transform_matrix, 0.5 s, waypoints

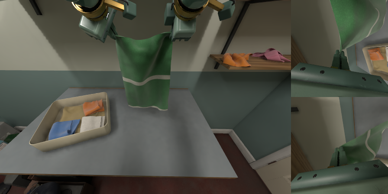R 558 -96 508, 84 -1 -54, -54 -2 -84, 3. L 557 114 508, 84 -2 -55, -49 42 -76, 3. Base. Head 0 40. Camera 153 0 558, 77 0 -64, 0 -100 0
right matrix: 0.003 -0.544 0.839 0.558 -1.000 -0.023 -0.011 -0.096 0.025 -0.839 -0.544 0.508; gripper: 0.003
left matrix: -0.243 -0.489 0.838 0.557 -0.907 0.422 -0.016 0.114 -0.345 -0.764 -0.546 0.508; gripper: 0.003
base: 0.000 0.000 0.000
head: 0.001 0.698

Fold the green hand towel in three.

right matrix: 0.003 -0.542 0.840 0.558 -1.000 -0.023 -0.011 -0.096 0.025 -0.840 -0.542 0.508; gripper: 0.000
left matrix: -0.241 -0.489 0.838 0.557 -0.908 0.420 -0.017 0.114 -0.344 -0.765 -0.545 0.508; gripper: 0.001
